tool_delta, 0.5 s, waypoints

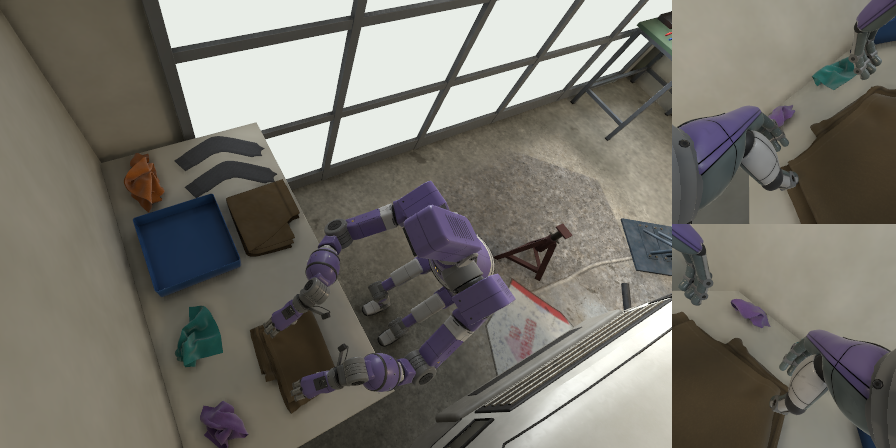R 2 1367 292, -18 98 -12, -81 -21 -55, 42, tips 14 19 124, 21 75 126, 4 75 126, -13 76 122. L 97 1368 111, -20 98 -6, 93 21 30, 42, tips 14 -19 124, 21 -75 126, 4 -76 125, -13 -76 122. Base. Camera 1469, 13 87 47, 99 -15 0

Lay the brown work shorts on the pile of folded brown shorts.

R490369504507498509502t501499500i500500500r500500500 L539611508492499498502t501501500m500500500
